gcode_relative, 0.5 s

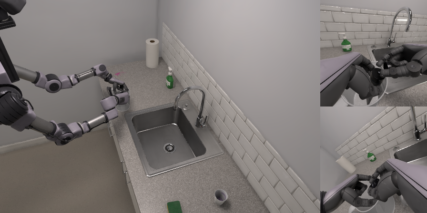R 652 36 175, 32 85 -41, 90 -41 -15, 3, tips 15 33 124, 21 58 125, 5 44 67, -12 41 59, -27 38 53. L 662 54 130, -17 -58 -79, -96 28 1, 34, tips 15 -21 124, 22 -69 126, 5 -71 125, -12 -43 56, -28 -41 51. Base. Camera 66 -1089 1221, 46 56 -68, 79 -61 3

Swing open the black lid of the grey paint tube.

T1 G91 G1 X-4.4 Y-8.9 Z4.2 A0.0 B0.0 C0.0 S8.4
T1 M100 (thumb) 0.1 -2.6 0.9
T1 M100 (index) 0.0 2.8 0.5
T1 M100 (middle) 0.0 -0.1 5.7
T1 M100 (ring) -0.1 -1.4 4.7
T1 M100 (little) -0.1 -0.7 3.7
T2 G91 G1 X0.0 Y0.0 Z0.0 A0.0 B0.0 C0.0 S20.1
